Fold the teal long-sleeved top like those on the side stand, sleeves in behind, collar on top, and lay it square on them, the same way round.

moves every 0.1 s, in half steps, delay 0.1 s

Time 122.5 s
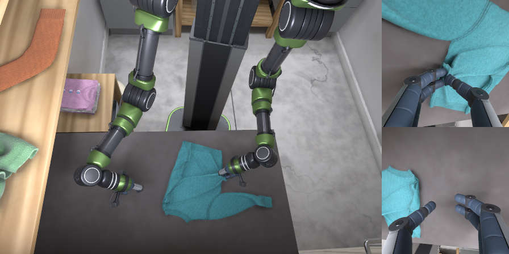C565 R457767303521598499402521505036t500473646i512526647m488526647e464716384 L556780325476597495405475481000t500506644i512493646m488493646e590724418

hold
L496494499501502498500
L488486499500506497500
L481480495501510496500
L475474496501514496500
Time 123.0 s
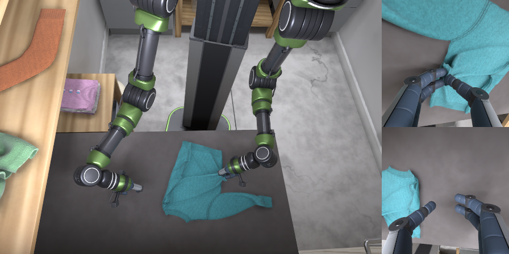C565 R457767303521598499402521505036t500473646i512526647m488526647e464716384 L556780325476597496405476482000t500506644i512493646m488493646e591725417

L469470494501516493500
L465468493501518493500
L461466492501522493500
L456462491501526493500
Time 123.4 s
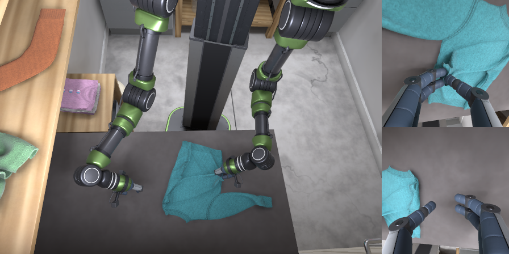C565 R457767303521598499402521505036t500473646i512526647m488526647e464716384 L551776324480598498403479490000t500506644i512493646m488493646e591725413

L455464490500530490500
L452464490499532489500
L449468493499536489500
L446470498499538489500
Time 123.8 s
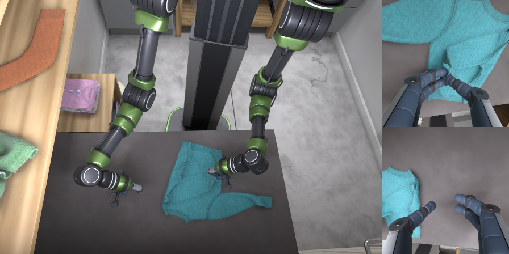C565 R457767303521598499402521505036t500473646i512526647m488526647e464716384 L545770322484599500401484504000t500506644i512493646m488493646e590725405

L443472501497542488500
L441474504497544488500
L444476509496546486500
L449480513494546488500
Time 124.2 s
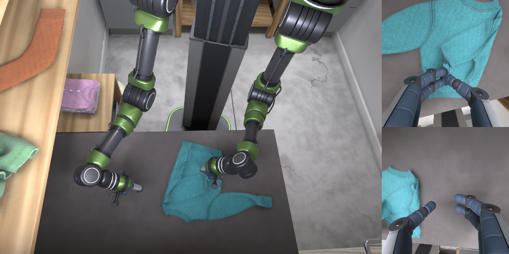C565 R457767303521598499402521505036t500473646i512526647m488526647e464716384 L536766322491600501404491526000t500506644i512493646m488493646e587725397

L458486518494544488500
L465492521494544488500
L471500528493544487500
L475508531491544485500
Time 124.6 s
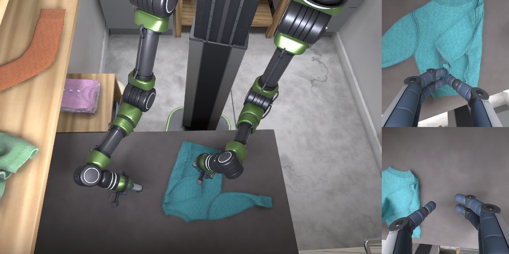C565 R457767303521598499402521505036t500473646i512526647m488526647e464716384 L529764324499600500412499548000t500506644i512493646m488493646e583724391

L477518538491542485500
L479526542488542486500
L480532545486542486500
L482536549483542486500
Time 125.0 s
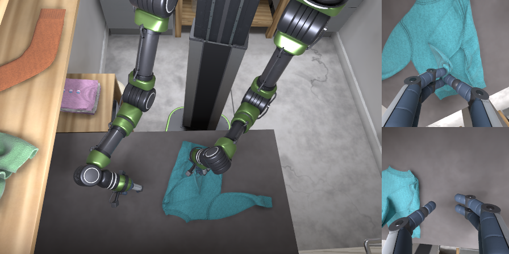C565 R457767303521598499402521505036t500473646i512526647m488526647e464716384 L524767329507600493428510569000t500506644i512493646m488493646e581724392

L483538550481540485500
L486538550481538485500
L489540550478536485500
L492542549477534487500
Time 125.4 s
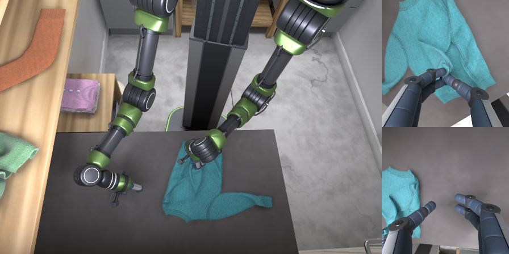C565 R457767303521598499402521505036t500473646i512526647m488526647e464716384 L522772336512598483444521580000t500506644i512493646m488493646e582725396

L494542549479532488500
L498542547477530490500
L501542544479526491500
L503540541478524493500
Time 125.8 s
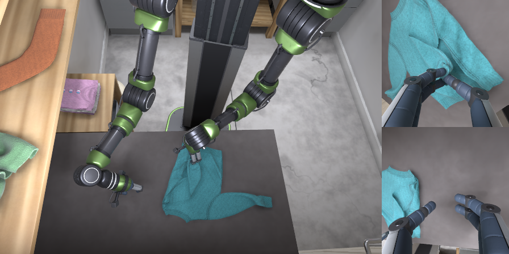C565 R457767303521598499402521505036t500473646i512526647m488526647e464716384 L521778343514594469460534585000t500506644i512493646m488493646e586725400

L505538539481520492500
L506534535482518494500
L505530529485514496500
L504524524487512497500
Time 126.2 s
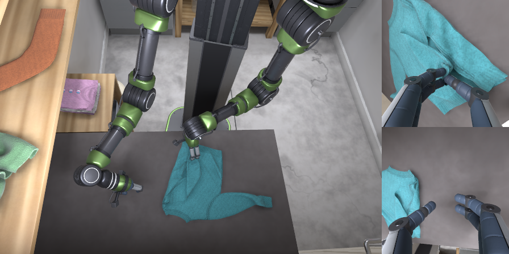C565 R457767303521598499402521505036t500473646i512526647m488526647e464716384 L521785348514589457472545585000t500506644i512493646m488493646e590725404

hold
hold
L502502504
hold
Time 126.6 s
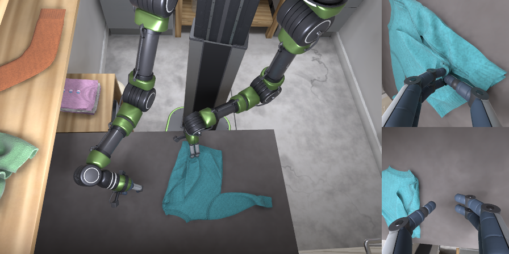C565 R457767303521598499402521505036t500473646i512526647m488526647e464716384 L521788351513587452477550583000t500506644i512493646m488493646e593725406

hold
hold
L504502511494506498500
L507506521488512499500
L508510532484518498500
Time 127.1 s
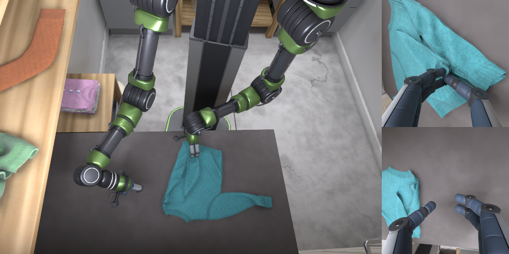C565 R457767303521598499402521505036t500473646i512526647m488526647e464716384 L521788352513586450478551583000t500506644i512493646m488493646e593725406

L510510536482518496500
L509506525487514497500t500497499i500504498m500503499
L507500511t500503501i500498500m500498500
L504496498t500511502i500492501m500492501
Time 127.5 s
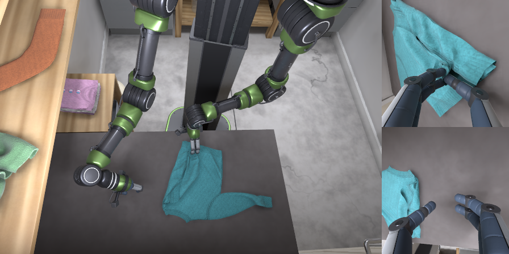C565 R457767303521598499402521505036t500473646i512526647m488526647e464716384 L522789356510581442487558580000t500506644i512493646m488493646e598725408

L502494494t500508502i500494501m500494501
L502494501t500512501i500490500m500490500
L500494510t500504500i500496500m500496500
L500492523502500501500t500505500i500495500m500495500
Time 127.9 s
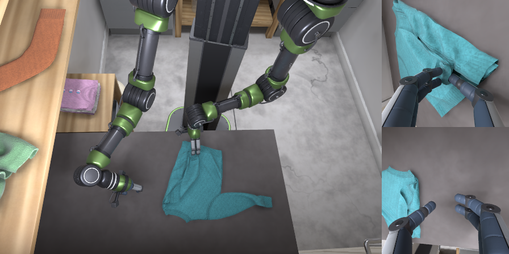C565 R457767303521598499402521505036t500473646i512526647m488526647e464716384 L523789355509581442487559580014t500516646i512485647m488485646e599725408

L499492530504500501500t500503500i500496500m500496500
L498488534509496502500t500503500
L498482532513492503500t500503500i500497500m500497500
L500472526520486503500
